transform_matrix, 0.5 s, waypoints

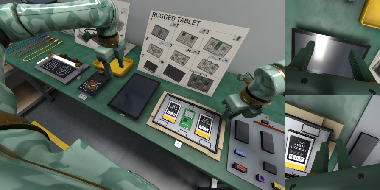R 516 -155 853, 1 0 -100, 57 -82 0, 16. L 454 320 934, 0 0 -100, 100 1 0, 66. Base. Camera 175 36 1264, 53 29 -80, 49 -87 0
right matrix: 0.824 0.566 0.005 0.516 0.566 -0.825 0.002 -0.155 0.005 0.002 -1.000 0.853; gripper: 0.016
left matrix: -0.009 1.000 -0.001 0.454 1.000 0.009 -0.003 0.320 -0.003 -0.001 -1.000 0.934; gripper: 0.066
base: 0.000 0.000 0.000

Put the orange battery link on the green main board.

right matrix: 0.250 0.968 0.009 0.565 0.968 -0.250 -0.001 -0.278 0.001 0.009 -1.000 0.853
left matrix: -0.009 1.000 -0.002 0.455 1.000 0.009 -0.002 0.320 -0.002 -0.002 -1.000 0.934
